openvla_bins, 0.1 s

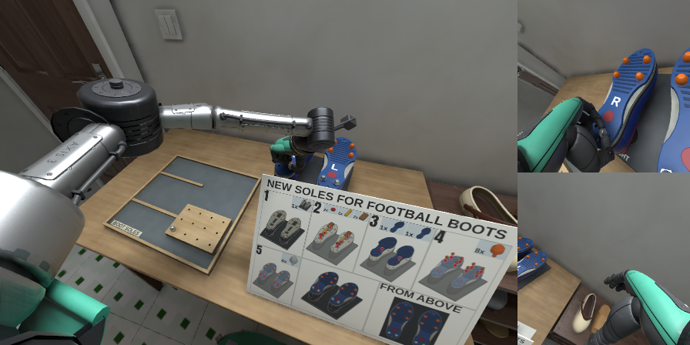R 462 -157 137, 3 71 70, 34 -67 66, 96, tips 15 -12 123, 21 106 124, 4 106 125, -13 107 122, -28 104 102. L 91 -13 592, 4 71 70, 46 61 -64, 4, tips 19 -33 106, 18 -59 108, 6 -45 63, -10 -43 56, -22 -42 50. Base. Head 20 39. Camera 554, -4 -71 -71

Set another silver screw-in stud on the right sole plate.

128 128 128 128 128 128 255 128 128 128 128 128 128 128 128 128 128 128 128 128 128 128 128 129 129 128 128 128 0 128 128 128 128 128 128 128 128 128 128 128 128 128 128 128 128 128 128 128 128
